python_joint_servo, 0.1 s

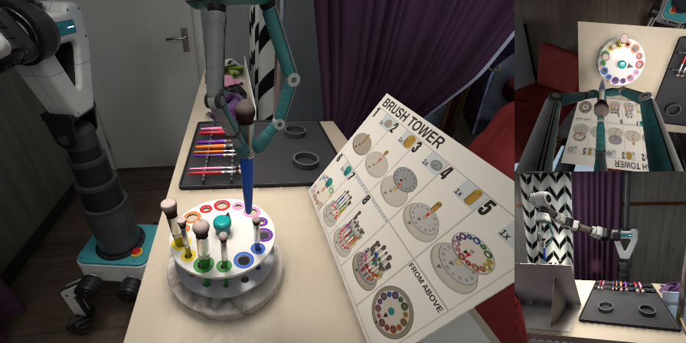R joints 120 57 -98 55 -89 106 105, 607 -504 307, 7 -4 -100, 30 95 -2, 12, tips 0 -10 198, 14 9 199, -9 7 198. Torso joints 335. Base. Camera 636 -796 466, -5 83 -56, 100 6 0
arm.servo_j([2.093, 0.993, -1.709, 0.965, -1.554, 1.854, 1.826])
arm.gripper.move(0.012)
arm.move_thumb(0.000, -0.010, 0.198)
arm.move_index(0.014, 0.009, 0.199)
arm.move_middle(-0.009, 0.007, 0.198)
torso.move(0.335)
base.move(0.000, 0.000, 0.000)

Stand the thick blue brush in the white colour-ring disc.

arm.servo_j([2.079, 1.016, -1.709, 1.003, -1.551, 1.838, 1.843])
arm.gripper.move(0.000)
arm.move_thumb(0.000, 0.004, 0.193)
arm.move_index(-0.007, -0.002, 0.190)
arm.move_middle(0.011, -0.003, 0.189)
